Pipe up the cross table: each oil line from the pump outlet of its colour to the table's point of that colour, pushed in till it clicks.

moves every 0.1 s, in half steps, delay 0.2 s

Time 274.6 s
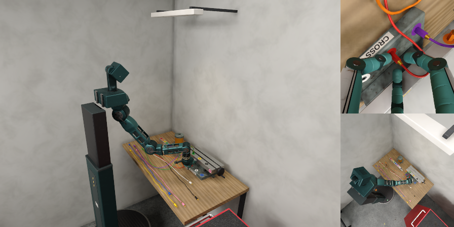C522 R549759614534569564533428561029t500480653i521512654m479512654e469712595

R490476485i497498499
R483456465497500500500m502499499
R473446440488494497500
R464452421476488496500
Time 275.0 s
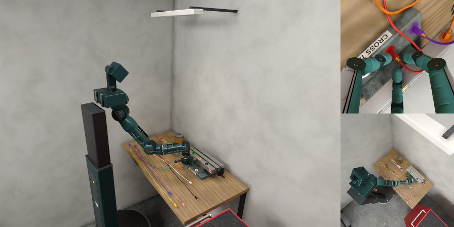C522 R547754610534570563533428562024t500480653i517510653m482510653e468712593

R463472420465486494500
R467492425459484494500i500500499
R469504431455482494500
R469508431454482496500
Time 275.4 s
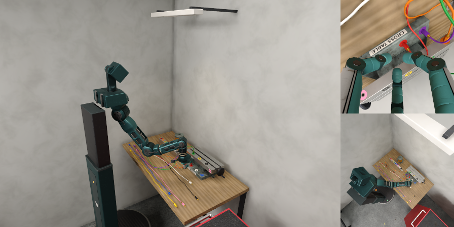C522 R539748593532581549523443579023t500480653i517510653m483510653e465715591

R465508433454482496500
R464506434454482496500
R464506437453482499500
R465508439453482499500
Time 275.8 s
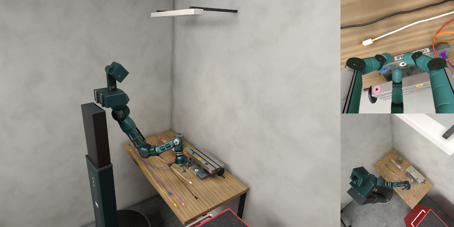C522 R532749578530592524510473596023t500480653i517510652m483510653e458719592

R463508440453484499500
R462506441453484499500
R462504441453484499500
R462504441453484499500
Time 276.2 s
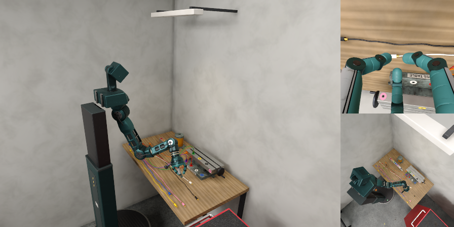C522 R524751564530595495497506600023t500480653i517510652m483510653e447724595

R460504440454484500500
R460504440454484500500
R462506438454482500500
R462508438454482500500
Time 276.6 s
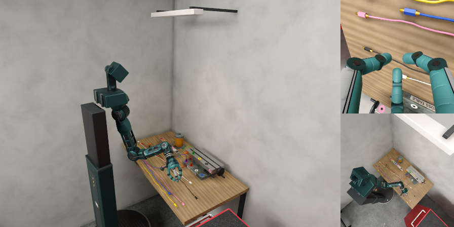C522 R516751550532589467485539591023t500480653i517510652m483510653e434729597

R460506440453482501500
R460508440454482503500
R467520435457482503500
R476534437462484504500
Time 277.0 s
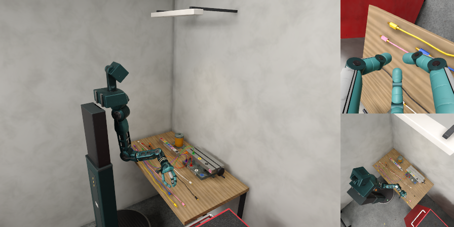C522 R508752536537574444473566570023t500480653i517510652m483510653e419731599

R491544456478490504500
R503542475491496502500
R506524488497498500500
hold
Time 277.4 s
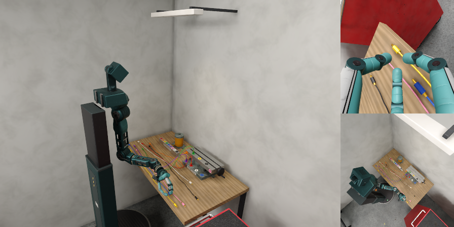C522 R505760526540565435466576555023t500480653i517510652m483510653e416731600

hold
hold
hold
R515504486
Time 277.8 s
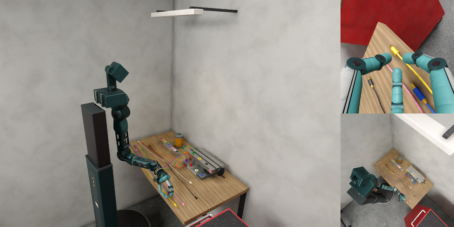C522 R505761525541564435466577555023t500480653i517510652m483510653e416731600

R526510472
R531516465500502500500
R530520467
R525526470
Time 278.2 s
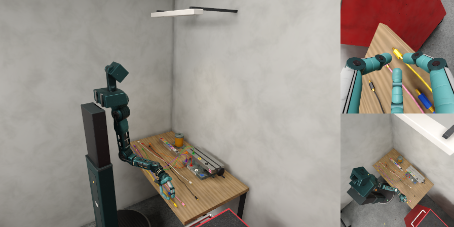C522 R510763521540564435466577555023t500480653i517510652m483510653e422730597

R518530478
R511526489
R506516495
R500510497
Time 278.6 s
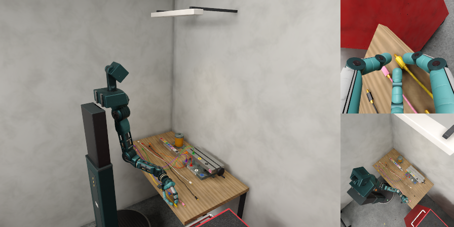C522 R514769516540564435466577555023t500480653i517510652m483510653e429729594

hold
hold
R498506501t500503500i499499501m502499501
R498508501t500506500i497498501m504498501
R498510501m504498500
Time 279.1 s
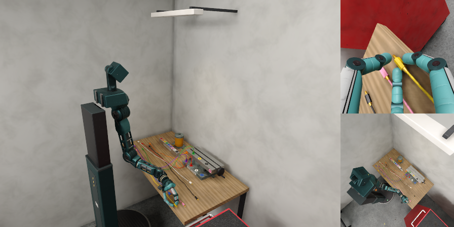C522 R514770516540564435467577555022t500480653i517510652m483510652e429729593

R500510500t500506500i496498500m505497500
Rt500501500i499500500m501499500
Rt500510495i488493493m513493493
Rt500521486i473484479m528484478
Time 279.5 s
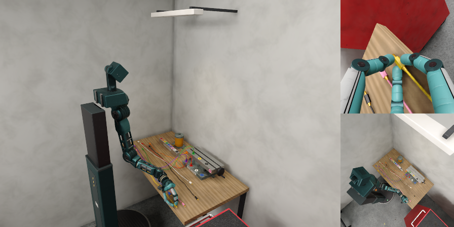C522 R514770516540564434467577554011t500487653i513507652m488507653e429729593

R500506500t500531476i462478462m539478461
R500504500t500525479i459476456m541476455
Ri461478458m539477457
Rt500520483i461478459
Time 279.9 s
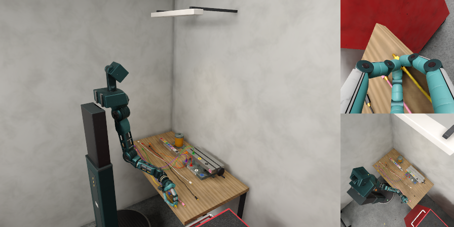C522 R514770515540564434467577555000t500501644i510506650m491505650e429729593

hold
hold
R501498502
R501492502
R500474500
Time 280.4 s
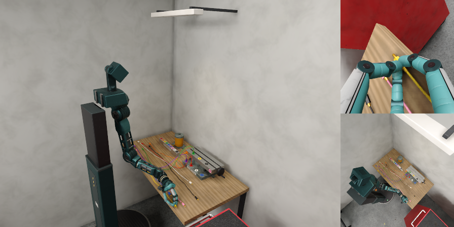C522 R514770515540564434467577555000t500501644i510506650m491505650e429729593

R501454502502502499500
R512440516508508497500
R527438532516512495500i461478458
R543450552529516495500
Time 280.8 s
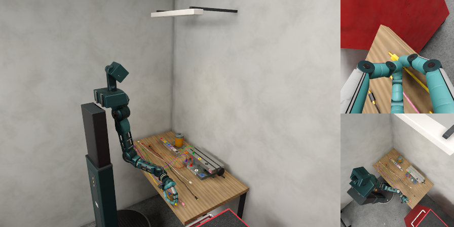C522 R515764516539565435468576556000t500501644i510506650m491505650e429729594

R554466569539518495500
R558474577545520496500
R553474578544520498500
R552472579546518500500
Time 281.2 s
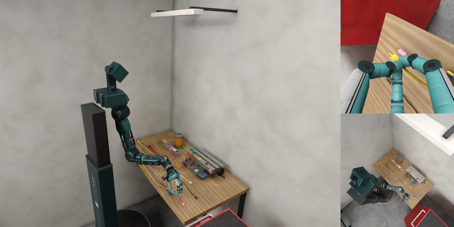C522 R524754528535577446479562575000t500501644i510506650m491505650e439727593

R549472579547518501500
R546474578547518501500
R546474578546518500500
R546474578546518500500
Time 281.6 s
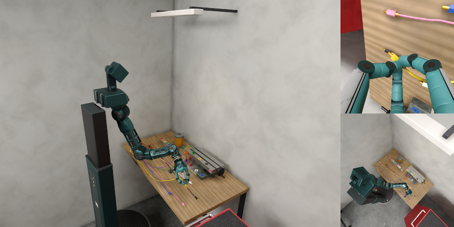C522 R535749546530591470491534594000t500501644i510506650m491505650e456720592

R543472578547518501500
R542472579547518501500
R541470582547516501500
R540470580547516501500
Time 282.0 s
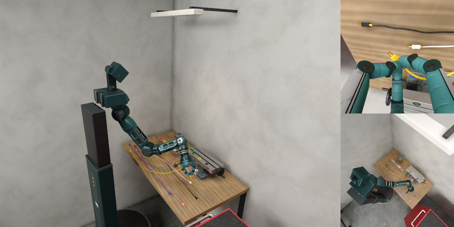C522 R544743564527596498504501600000t500501644i510506650m491505650e470711592

R538472582545518503500
R537474583545518503500
R538474584545518503500
R536476586545518503500
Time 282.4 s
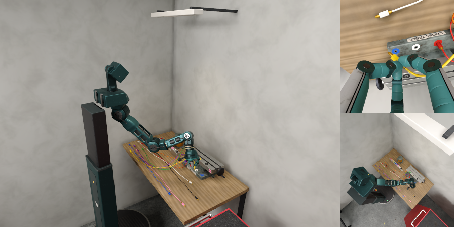C522 R552737582527592527517468593000t500501644i510506650m491505650e480702592

R535482587545516503500
R535500587544516504500
R534520583539516505500
R524536557524510502500
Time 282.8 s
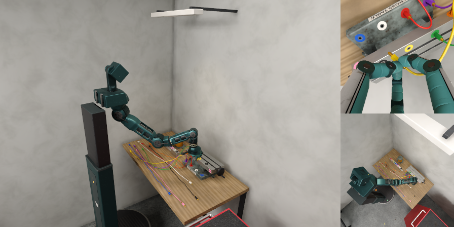C522 R560733602530580552529441575000t500501644i510506650m491505650e485694593

R513540530510504500500
R504528512
hold
hold
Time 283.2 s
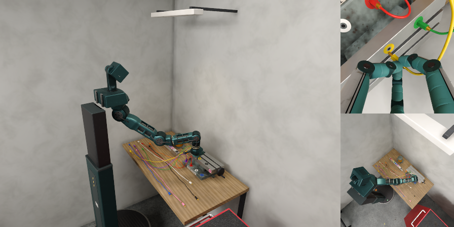C522 R565740613532572562535431563000t500501644i510506650m491505650e487693594

hold
R500500497508500494500
R500502497517500489500
R500502497521500488500
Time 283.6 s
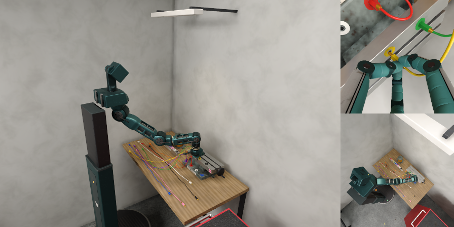C522 R565740613533571562534430563000t500501644i510506650m491505650e486694594

R502500499521500488500
R502502499514500492500
R500506500
R498506501
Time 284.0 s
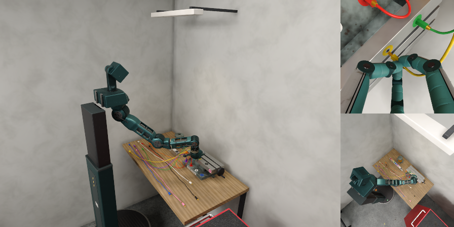C522 R565740613538559571528419552000t500501644i510506650m491505650e483697590

R498506501
R500506500
R500508500
R500510500
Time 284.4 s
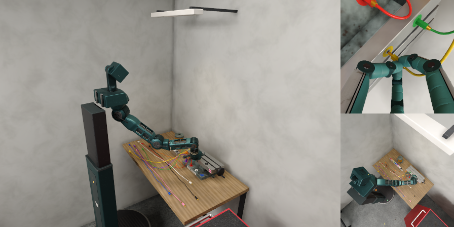C522 R565741613538558572527418551000t500501644i510506650m491505650e483698590

R500512500
R499514498
R499518498
hold
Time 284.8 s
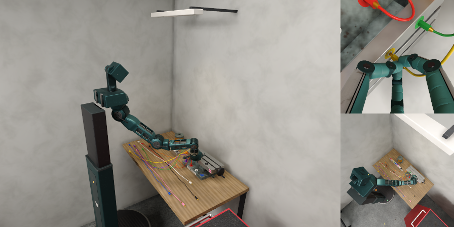C522 R565743613539558572527418551000t500501644i510506650m491505650e483698590

hold
hold
R500506500t500518484i462478459m539478458
R500502500t500510492i469482473m531482472
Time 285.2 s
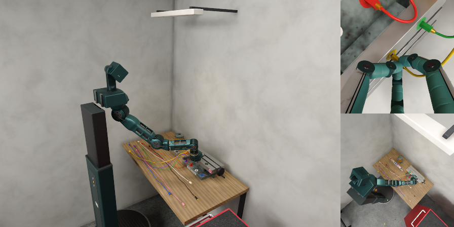C522 R565743613539557572526418551000t500502644i510506650m491505650e483698590

Rt500492503i490494493m510494492
Rt500479508i507504501m493504501
Rt500479508i510506502m490506502
R500498500498500501500i511506503m489507503
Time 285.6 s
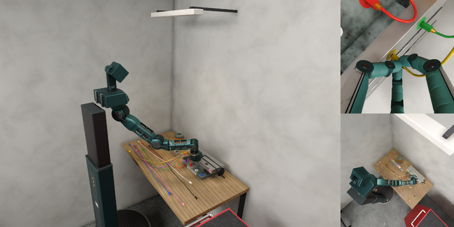C522 R565744613538558572527418551003t500494647i510506650m490506650e483698590

R500492500494500505500i506504502m493504502
R501488502486500508500t500495502i501501501m498501501
R501486504482500509500t500496501
R502486506483500508500t500499500m501499500
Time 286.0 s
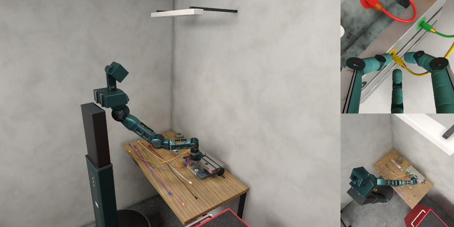C522 R565742613537562569530422555028t500479652i520511653m480511653e484696591

R500490503489500506500
R498496501
hold
hold
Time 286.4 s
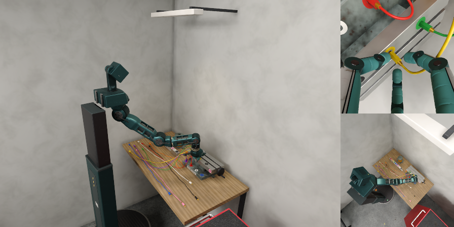C522 R565741613534570563533428561027t500478653i519511653m481511653e486694594

Ri483490495m517490495
Ri478487487m522487487
Ri478487486m522487486
Ri480488484m520488484
R500500500i480488483m520488483
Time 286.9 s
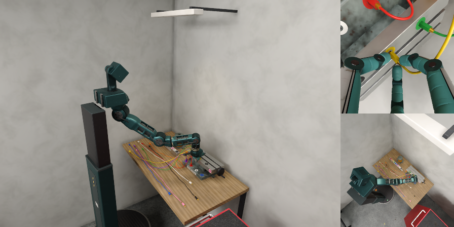C522 R565741613534569564533428561010t500478653i508504649m492504649e486694594

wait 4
R499506498
R499512498
R499518498
R499524498
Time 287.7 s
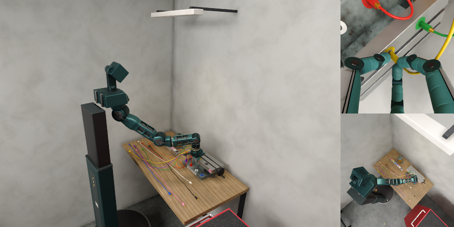C522 R565741613534569564532427561009t500478652i508504648m493504648e486694594

R500528500
R500532500
hold
hold
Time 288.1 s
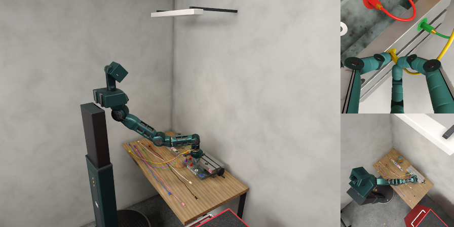C522 R565742613535568564531427561010t500478652i508505648m493504648e486694594

R499510498t500502500i500500501m499500500
R499498498i512507506m487507506
R499496498i514508506m485509506
Ri513508505m488507505
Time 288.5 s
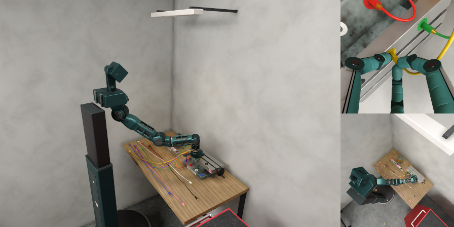C522 R565742613534569564533428561012t500480652i510506649m490506649e486694594

Ri503502501m498501501
R497492500i498499499m503499499
R490474485
R484456467497500500500
